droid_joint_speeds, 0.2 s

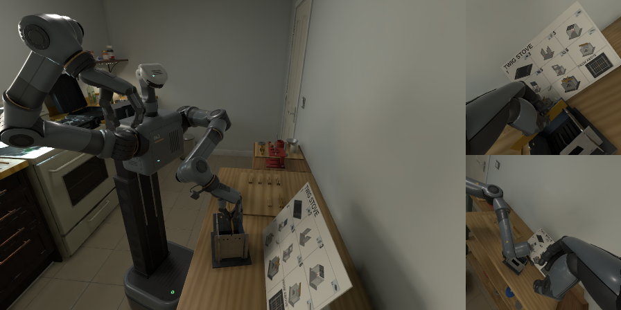R joints 75 129 -28 101 147 -96 -13, 338 -387 541, 1 4 -100, 80 60 3, 28, tips 16 24 123, 26 69 124, 6 69 125, -15 69 121. L joints 106 3 -92 75 69 -90 119, 556 -202 168, 7 4 -100, -91 -40 -8, 0, tips 17 -41 123, 24 -54 124, 6 -52 125, -13 -50 121. Torso joints 668. Camera 815 -789 710, -37 83 -42, 91 41 2

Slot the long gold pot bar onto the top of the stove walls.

[0.00, 0.00, 0.00, 0.00, 0.00, 0.00, 0.00, 0.71, 0.000, 0.000, 0.000, 0.000, 0.000, 0.000, 0.000, 0.000, 0.000, 0.000, 0.000, 0.000, -0.02, -0.04, 0.00, -0.05, 0.01, 0.00, 0.00, 1.00, 0.000, 0.000, 0.000, 0.000, 0.000, 0.000, 0.000, 0.000, 0.000, 0.000, 0.000, 0.000, 0.000]
